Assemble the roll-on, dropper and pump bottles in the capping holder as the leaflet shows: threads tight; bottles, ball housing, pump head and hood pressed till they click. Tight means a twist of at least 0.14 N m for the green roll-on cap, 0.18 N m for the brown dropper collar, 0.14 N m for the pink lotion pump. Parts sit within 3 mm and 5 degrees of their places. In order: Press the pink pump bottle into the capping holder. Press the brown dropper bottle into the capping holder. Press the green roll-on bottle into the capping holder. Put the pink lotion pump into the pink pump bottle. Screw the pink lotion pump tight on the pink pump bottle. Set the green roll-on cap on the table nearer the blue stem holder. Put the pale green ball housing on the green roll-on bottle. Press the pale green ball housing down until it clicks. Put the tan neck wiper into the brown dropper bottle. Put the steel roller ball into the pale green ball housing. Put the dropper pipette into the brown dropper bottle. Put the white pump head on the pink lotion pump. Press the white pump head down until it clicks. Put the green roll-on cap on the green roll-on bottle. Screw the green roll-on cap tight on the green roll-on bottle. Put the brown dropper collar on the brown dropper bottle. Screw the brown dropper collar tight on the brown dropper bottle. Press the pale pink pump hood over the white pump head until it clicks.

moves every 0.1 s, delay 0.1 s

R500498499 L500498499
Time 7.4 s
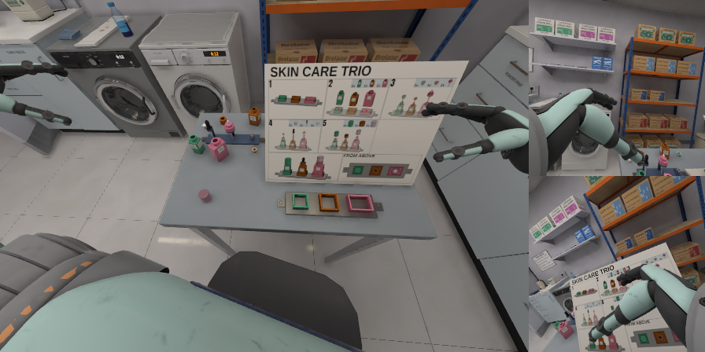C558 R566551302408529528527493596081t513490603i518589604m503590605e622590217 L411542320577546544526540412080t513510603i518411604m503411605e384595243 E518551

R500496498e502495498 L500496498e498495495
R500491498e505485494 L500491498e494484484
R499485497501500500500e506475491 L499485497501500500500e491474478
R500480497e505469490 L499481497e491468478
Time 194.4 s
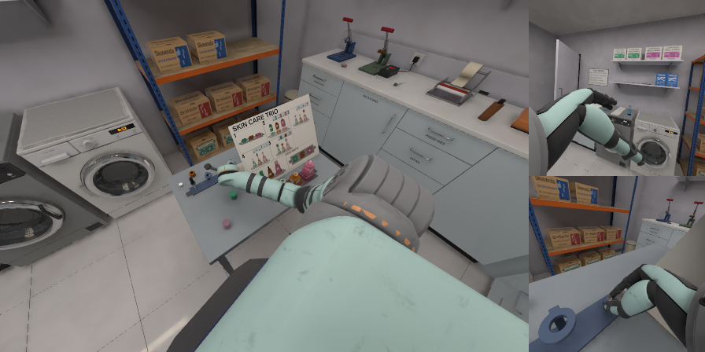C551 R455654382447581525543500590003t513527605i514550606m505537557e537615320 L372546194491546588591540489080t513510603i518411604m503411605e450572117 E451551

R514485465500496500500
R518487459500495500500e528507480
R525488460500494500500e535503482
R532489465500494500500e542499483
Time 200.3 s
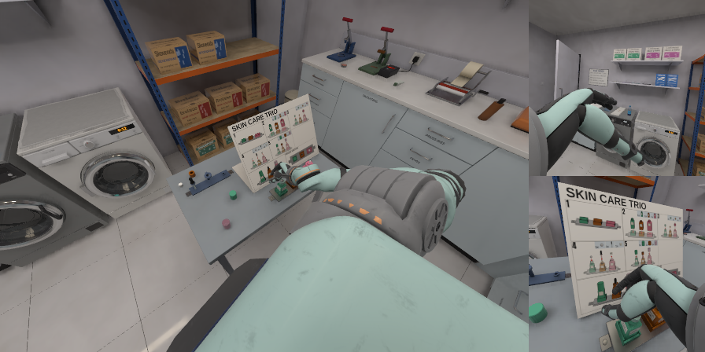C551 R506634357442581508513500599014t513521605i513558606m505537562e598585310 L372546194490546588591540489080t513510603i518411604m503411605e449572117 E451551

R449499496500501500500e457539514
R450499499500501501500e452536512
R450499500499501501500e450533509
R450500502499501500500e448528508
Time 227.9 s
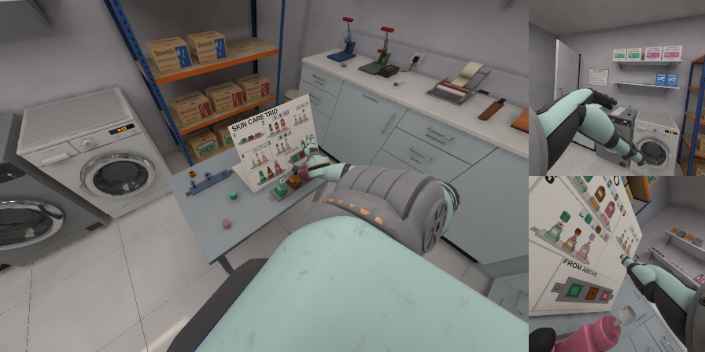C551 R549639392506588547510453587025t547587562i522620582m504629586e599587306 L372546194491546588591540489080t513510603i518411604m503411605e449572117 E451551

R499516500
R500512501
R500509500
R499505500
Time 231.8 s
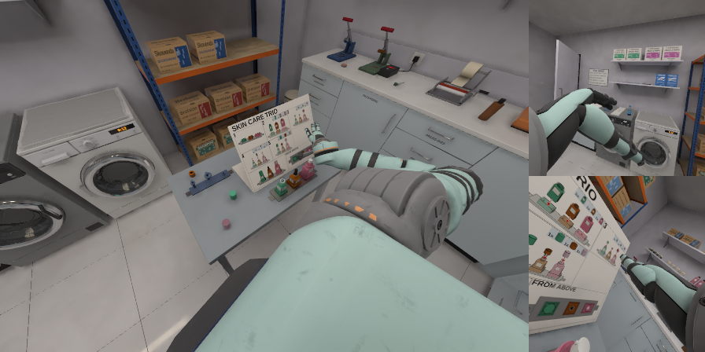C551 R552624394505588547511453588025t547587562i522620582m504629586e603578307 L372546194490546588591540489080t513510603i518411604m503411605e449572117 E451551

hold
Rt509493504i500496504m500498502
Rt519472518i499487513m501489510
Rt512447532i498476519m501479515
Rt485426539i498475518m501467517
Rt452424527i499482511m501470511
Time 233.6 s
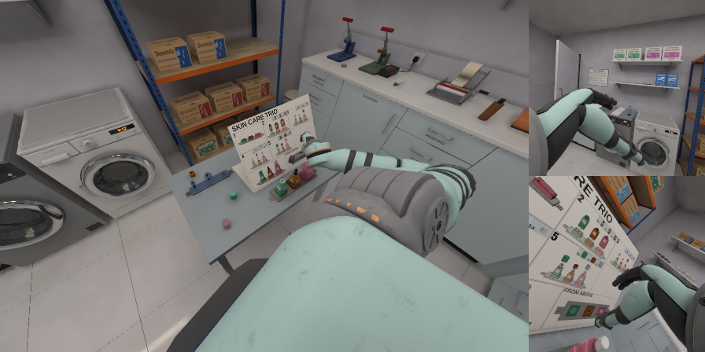C551 R539623387501591542503457590055t513504605i520570605m505574605e601579310 L372546194490546588591540489080t513510603i518411604m503411605e449572117 E451551

R457505477492488500500t500505500i500498500m500497500e488506515
R457506477492488500500t500502500i500499500m500499500e486509516
R457506477492488499500t500505500i500497500m500498500e483511517
R457506477492488499500t500502500i500499500e480514516
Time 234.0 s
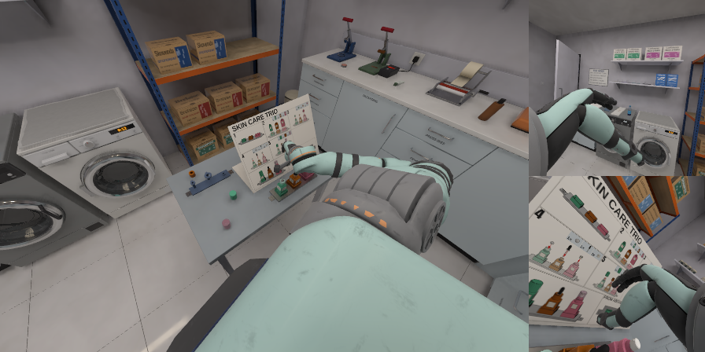C551 R520626376496595532487468594048t513508604i520568605m505569605e596582316 L372546194490546588591540489080t513510603i518411604m503411605e449572117 E451551

R457506477492489498500t500504500i500498500m500498500e477515517
R456507477492489498500t500501500i500501500m500499500
R456507477492488498500
R456508478492488498500
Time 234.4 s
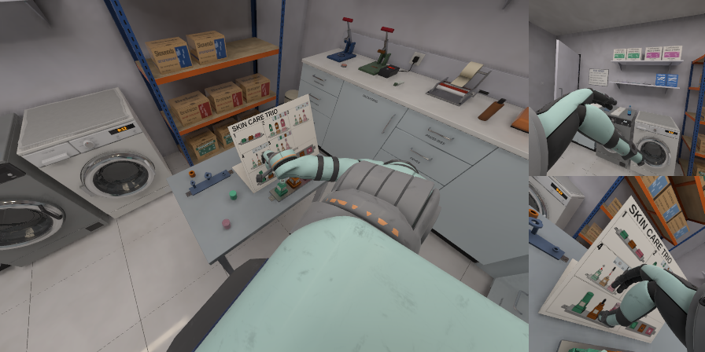C551 R504629366494597522472478593043t513511604i520566605m505567605e585590324 L372546194490546588591540489080t513510603i518411604m503411605e450572117 E451551

R457510479493488498500
R457514483493488497500e464516513
R458519487493489497500e463513513
R463522492493490497500
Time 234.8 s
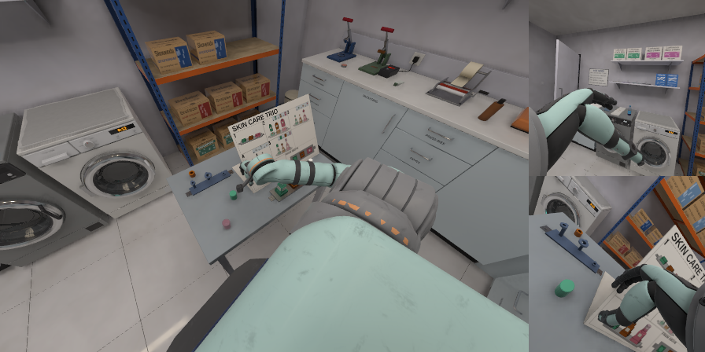C551 R483635355496600509453490588044t513511604i520567605m505567605e570599329 L372546194490546588591540489080t513510603i518411604m503411605e450572117 E451551

R471523497495492498500
R481522500497494499500
R489519501498496499500
R496512501
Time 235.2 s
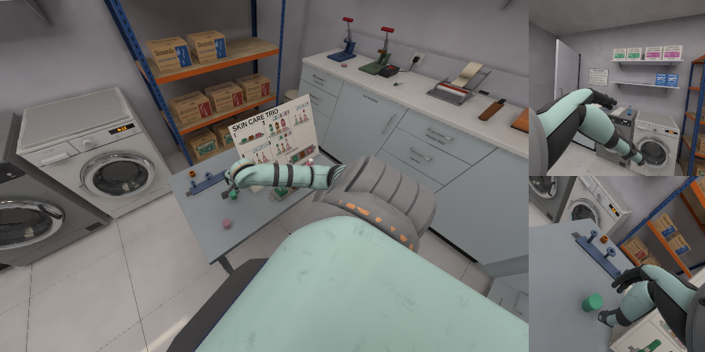C551 R470645352500600501442499581044t513511604i520567605m505567605e559603331 L372546194491546588591540489080t513510603i518411604m503411605e450572116 E451551

R499504500
hold
hold
hold
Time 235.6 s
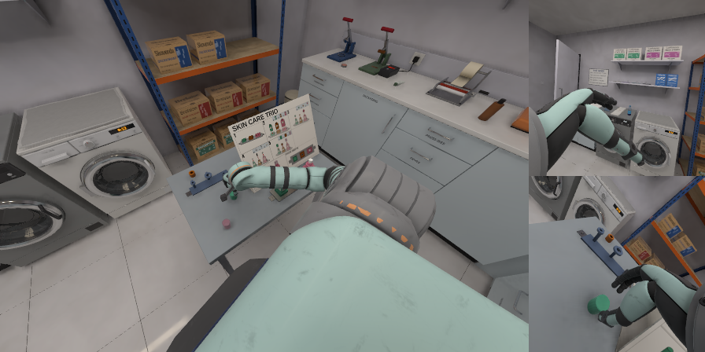C551 R468648352501600500441500581044t513511604i520567605m505567605e557604331 L372546194491546588591540489080t513510603i518411604m503411605e450572117 E451551

hold
R501499501
R502499501
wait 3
R500509500t500501500
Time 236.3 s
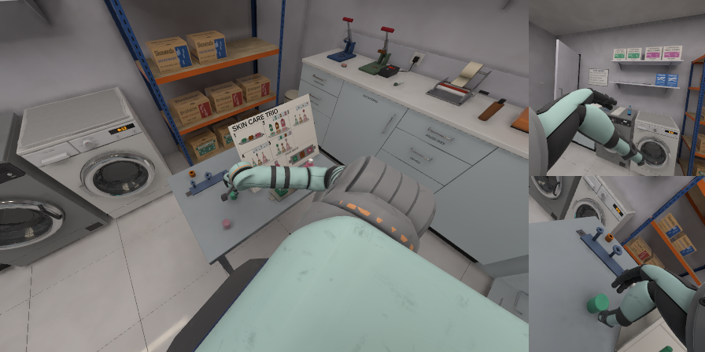C551 R469648352500600500441500581044t513511604i520567605m505567605e557603331 L372546194491546588591540489080t513510603i518411604m503411605e450572117 E451551

R500518500t500506500i500497500m500497500
R500518501t500502500i500498500m500498500
R500515500t500504500i500498500m500498500
R501508500t500511498i499494499m500494498
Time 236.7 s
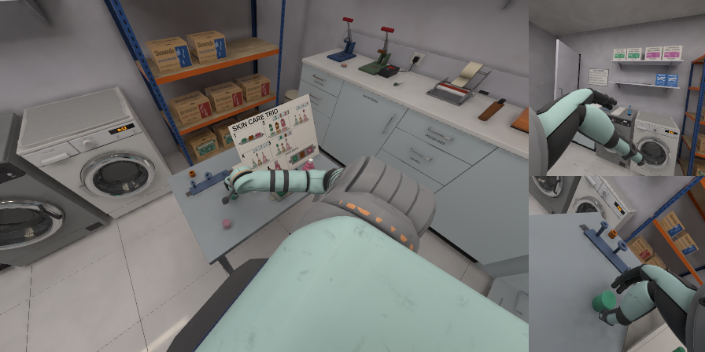C551 R469654352500600500441500581039t513514604i520566605m505565605e557605329 L372546194491546588591540489080t513510603i518411604m503411605e450572117 E451551

Rt500502500i500499500m500498500
Rt500509499i500495500m500495499
Rt500499501i501499501m500499501
Rt500502500i500496500m500496500
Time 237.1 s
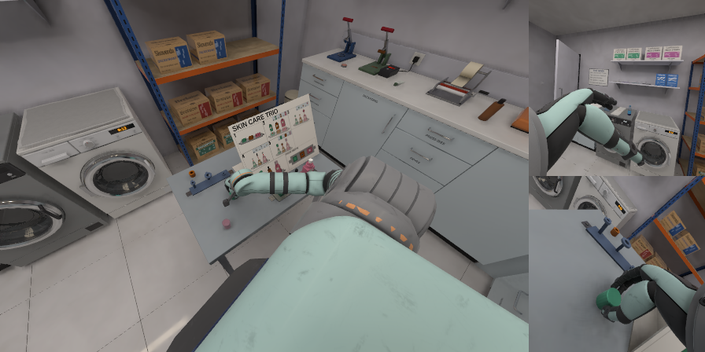C551 R469657352500600500441500581030t513519604i520563605m505562605e557606329 L372546194491546588591540489080t513510603i518411604m503411605e450572117 E451551

Rt500502501i500495500m500496501
Ri500494500m500496500
Rt500498500i500499500m500498500
Rt500507498i499497499m500498499
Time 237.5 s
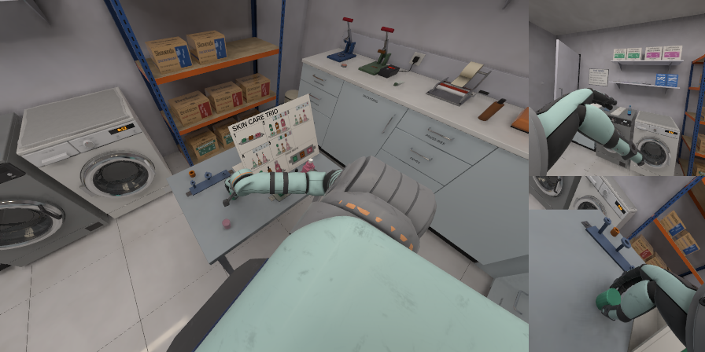C551 R469657352500600500441500581025t513521605i520559606m505558605e557606329 L372546194491546588591540489080t513510603i518411604m503411605e450572117 E451551

Rt501515496i499494498m500495498
Rt502521494i499491498m500492497
Ri499491498
Rt502519494i499489498m500490497
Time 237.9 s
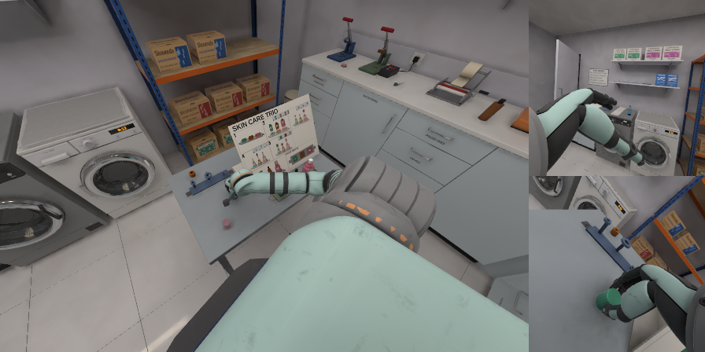C551 R469657352500600500441500581023t513522604i520558605m505558605e557606329 L372546194491546588591540489080t513510603i518411604m503411605e450572117 E451551

Ri498489497
hold
Rt502519494
hold
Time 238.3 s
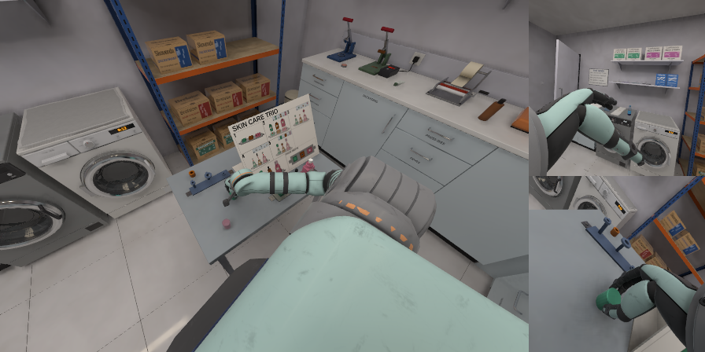C551 R469657352500600500441500581022t513523604i520558605m505557605e557606329 L372546194491546588591540489080t513510603i518411604m503411605e450572117 E451551

R502492501499499500500
R506485501499497500500
R514482502500492500500
R523483503500486500500
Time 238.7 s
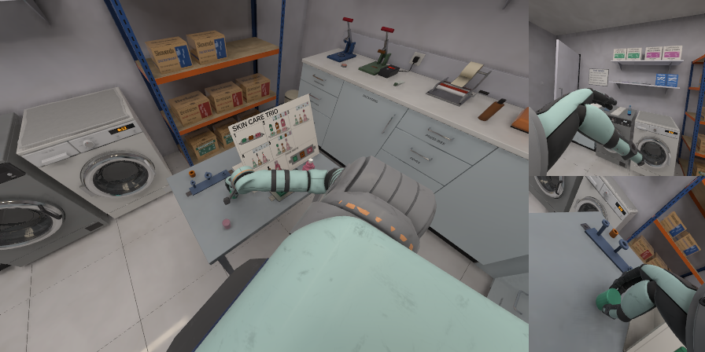C551 R470654352500600500439501579022t513522604i520557605m505557605e559604330 L372546194491546588591540489080t513510603i518411604m503411605e450572117 E451551

R529483504500482500500
R532484505500481500500
R533485505499481500500e533449513
R533485505499481500500e528445511
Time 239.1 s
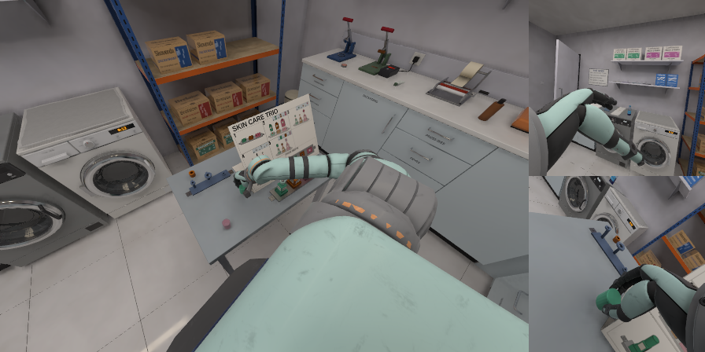C551 R481647354500600500422500562022t513522604i520557605m505557605e572589335 L372546194491546588591540489080t513510603i518411604m503411605e450572116 E451551

R533485505500481500500e524442508
R532485504500481500500
R532485504499481500500
R532486504499482500500
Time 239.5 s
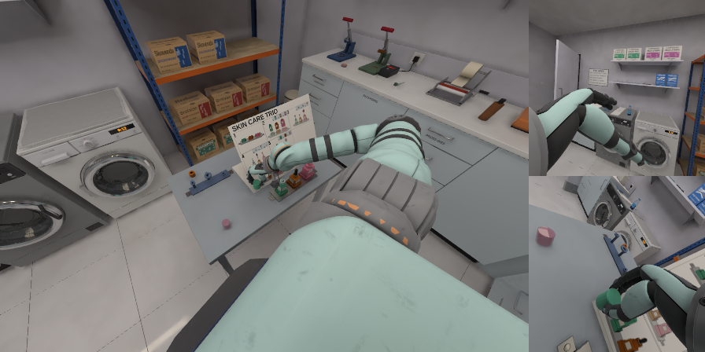C551 R496641356500600501407500537022t513522604i520557605m505557605e583564339 L372546194491546588591540489080t513510603i518411604m503411605e450572116 E451551

R527488504499485500500
R522490504499488500500
R520491505500489499500
R522492505501487499500
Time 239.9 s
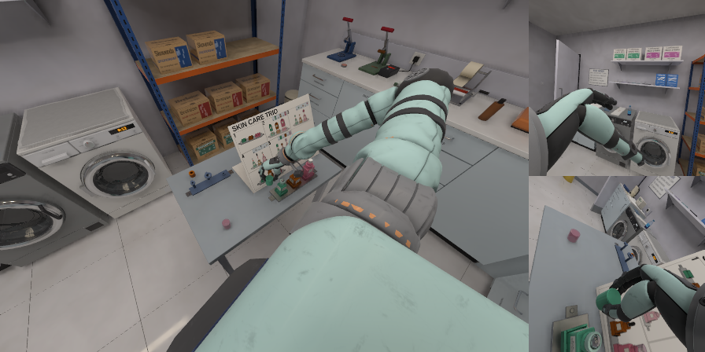C551 R508635357500600499401500515022t513522604i520557605m505557605e581541341 L372546194490546588591540489080t513510603i518411604m503411605e450572116 E451551

R524491503500484499500e508491491
R522493502499486501500e509495491
R517498501499491501500e507502494
R510501501500489500500e509511495
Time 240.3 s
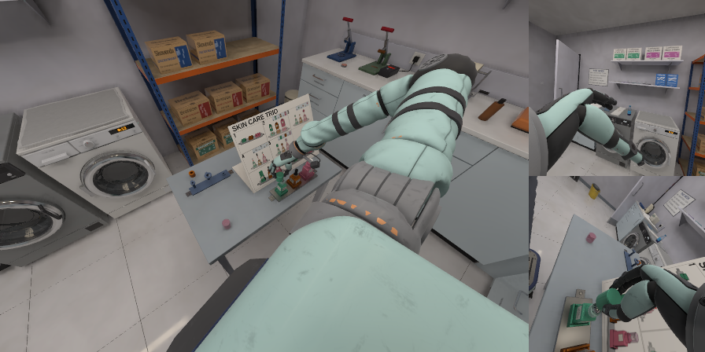C551 R518632359501600500400501495022t513522604i520557605m505557605e584536338 L372546194491546588591540489080t513510603i518411604m503411605e450572116 E451551

R503500501500481500500e510521496
R500500501500472500500
R499500501500465500500
R499499500500461499500
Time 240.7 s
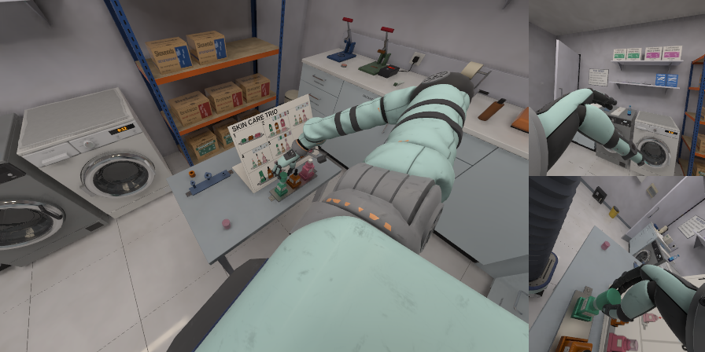C551 R520633359500600500406500467022t513522604i520557605m505557605e587545337 L372546194491546588591540489080t513510603i518411604m503411605e449572117 E451551

R499499500500460499500
R499499500500460499500
R499499500500460499500
R499498500500463499500
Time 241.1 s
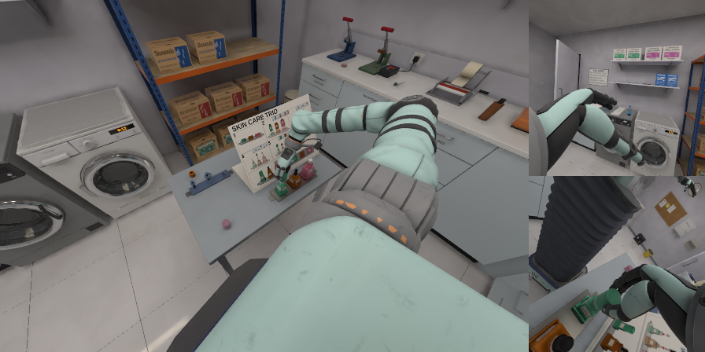C551 R520633359500600500441500420022t513522604i520557605m505557605e582558340 L372546194490546588591540489080t513510603i518411604m503411605e450572116 E451551

R499498499500469499500
R499499499500480499500
R500499500500491500500
R500498500500498500500
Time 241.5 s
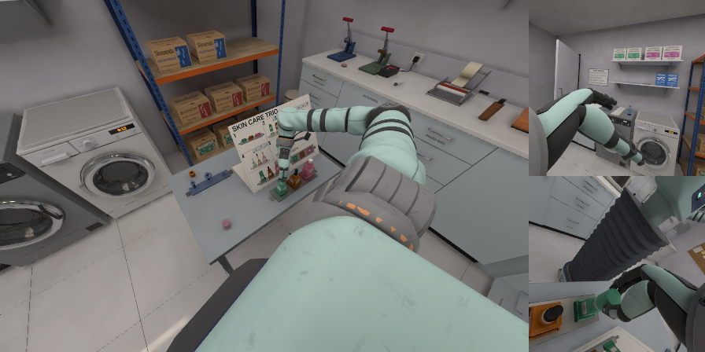C551 R520633359500600500482500402022t513522604i520557605m505557605e576563344 L372546194491546588591540489080t513510603i518411604m503411605e450572116 E451551

hold
hold
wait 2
R500499499
hold
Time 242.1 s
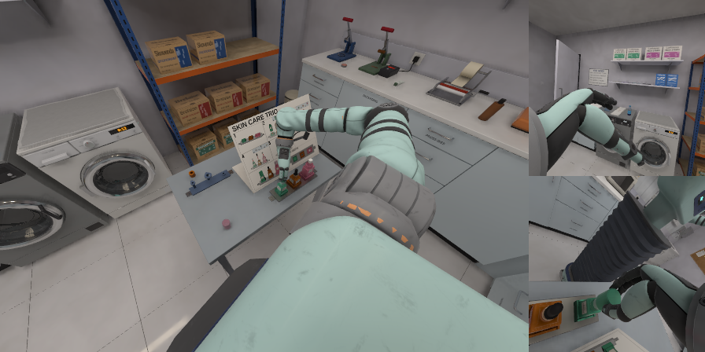C551 R520633359500600500484500401022t513522604i520557605m505557605e575563345 L372546194491546588591540489080t513510603i518411604m503411605e450572116 E451551

R500499499
hold
hold
Rt503520493
R499499500e501511497
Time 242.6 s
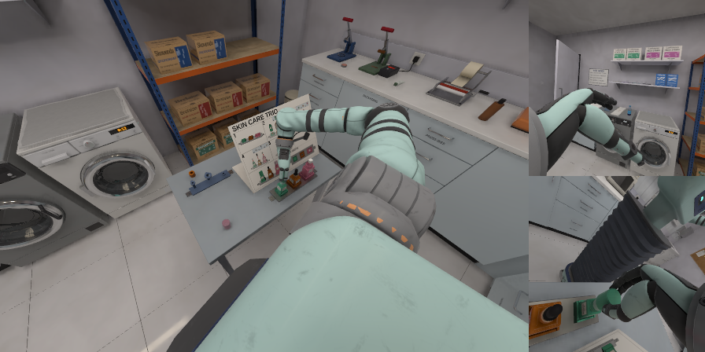C551 R520633359500600500484500401022t513522604i520557605m505557605e575563344 L372546194491546588591540489080t513510603i518411604m503411605e450572116 E451551

Re503525492
Re503533488
Re500535487
Re497533487
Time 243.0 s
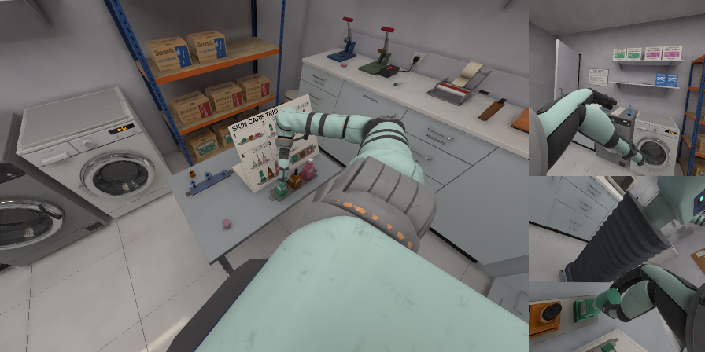C551 R520633359500600500484500401022t514523604i520558605m505557605e577572341 L372546194491546588591540489080t513510603i518411604m503411605e450572116 E451551

Re495530488
Re496519493
hold
hold
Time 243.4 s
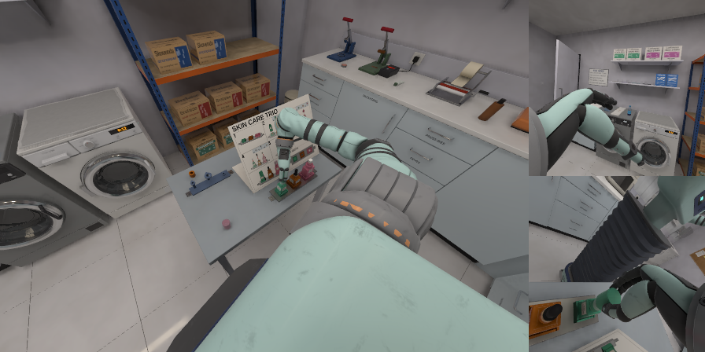C551 R520633359500600500483500401022t514523604i520558605m505557605e575584337 L372546194491546588591540489080t513510603i518411604m503411605e450572116 E451551

hold
hold
R500502501499500500500
R499505501
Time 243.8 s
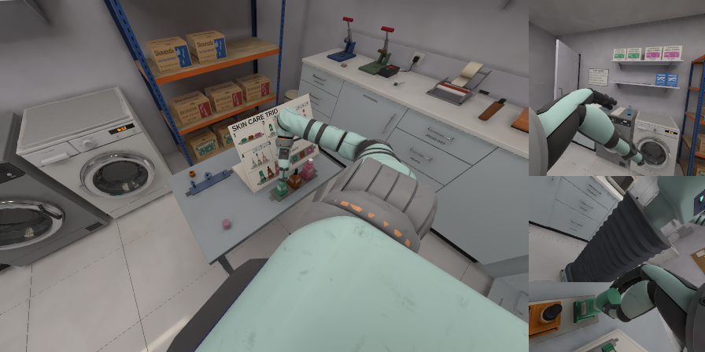C551 R520633359500600500484500401022t514523604i520558605m505557605e575584337 L372546194491546588591540489080t513510603i518411604m503411605e450572116 E451551

R499506501
R500507500
R500506500
R500504500t501519494
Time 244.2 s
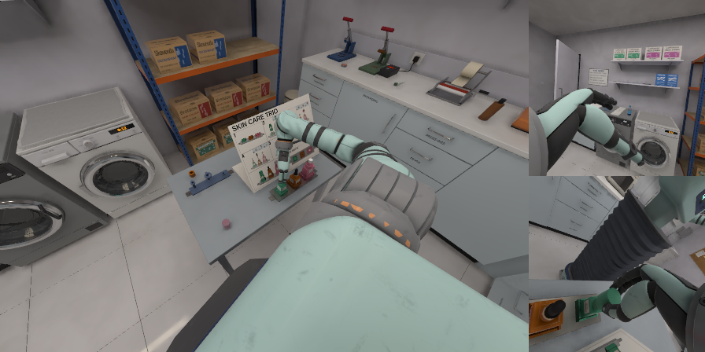C551 R520636359500600499484499401022t514523604i520558605m505557605e574586336 L372546194491546588591540489080t513510603i518411604m503411605e450572116 E451551

R500503500
R500503500
R500502500
R500502500501502500500
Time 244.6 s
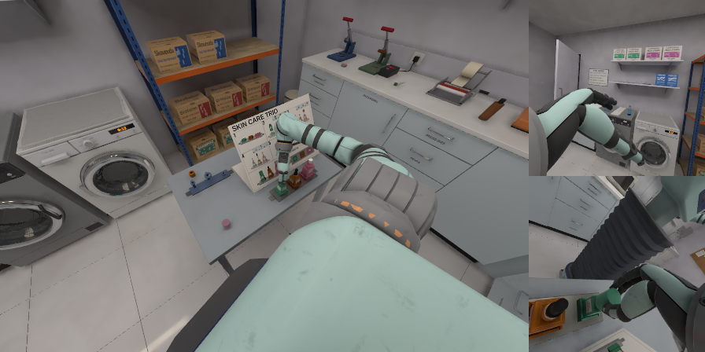C551 R520638359500600499483499401022t513523604i520558605m505557605e573587336 L372546194491546588591540489080t513510603i518411604m503411605e450572116 E451551

R500501500501514500500
R500500500500528500500e512510483
R500500500500540500500
R500501500500548500500
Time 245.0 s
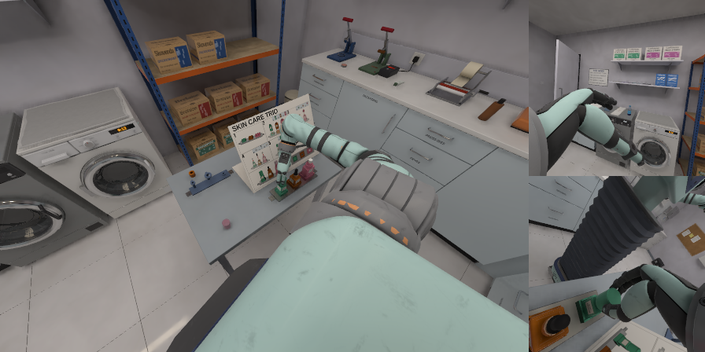C551 R520639359500600500456500410022t513522604i520557605m505557605e576590332 L372546194491546588591540489080t513510603i518411604m503411605e450572117 E451551

R500501500500552500500e521519461
R500501499500553500500
R500501499500553500500e515519455
R499501500500553500500
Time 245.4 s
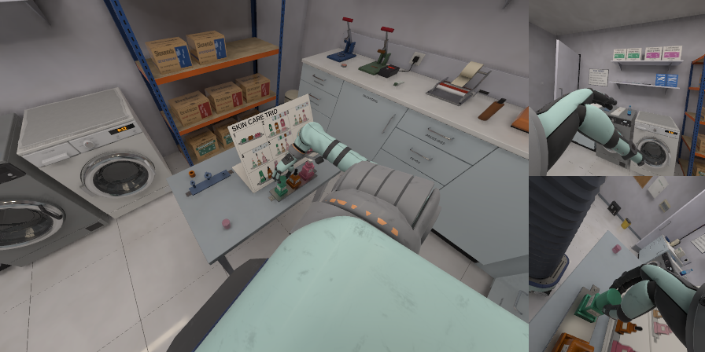C551 R520639359501600500406500466022t512522604i520557605m505557605e585596317 L372546194490546588591540489080t513510603i518411604m503411605e449572117 E451551

R499501500500553500500e505519455
R499501500500553501500
R499501500500552501500e488525458
R499501500500552500500e475530461
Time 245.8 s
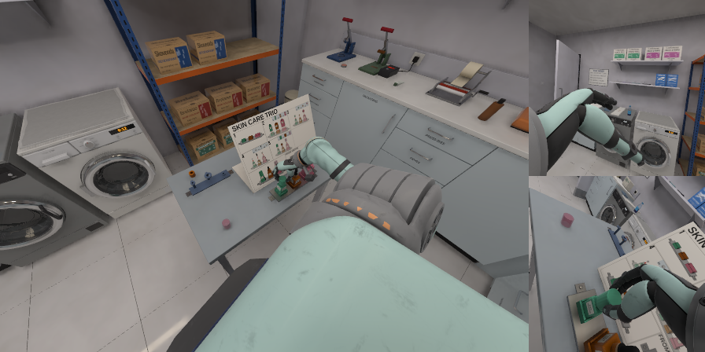C551 R520639359500600500410500543022t511522604i520557605m505557605e588604299 L372546194490546588591540489080t513510603i518411604m503411605e449572117 E451551

R499501500500553500500
R499501500501553500500t505520494i499491498m499490496e451533468
R499501500500553500500e446529476
R499501500499553500500e456519493
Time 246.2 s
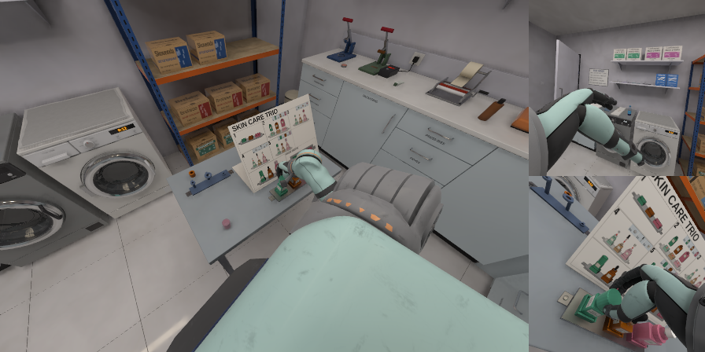C551 R520639359500600500467500594022t512523604i520557605m505557605e573617284 L372546194490546588591540489080t513510603i518411604m503411605e450572117 E451551

R498501500500553499500e464512507
R498501501500553499500e460511512
R499500502500553500500e446511510
R499500502500552500500
